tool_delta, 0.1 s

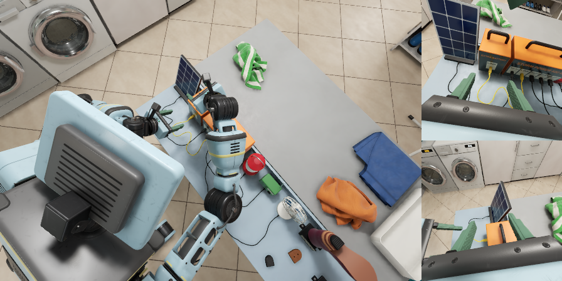R -31 781 427, -42 64 65, 78 -12 62, 70. L -127 892 352, 59 66 46, 62 0 -79, 70. Base. Camera 1685, 2 96 28, 100 -2 0

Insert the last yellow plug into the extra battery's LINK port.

done
